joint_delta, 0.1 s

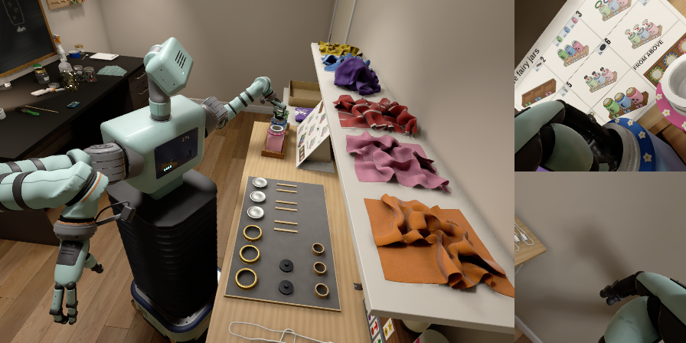R joints 113 117 -84 127 -145 126 -136, 358 -460 322, 0 0 -100, 50 -87 0, 81, tips 13 -10 103, 18 89 104, 3 90 105. L joints -31 39 84 100 99 -108 15, 78 715 148, 1 5 -100, -82 -57 -3, 5, tips 13 -31 104, 20 -49 105, 5 -49 106. Torso joints 253. Base. Camera 759 -533 852, -42 67 -61, 81 58 7

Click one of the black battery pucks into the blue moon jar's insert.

L496502500498504498503495t501490497i499506498m500505497 B500500500
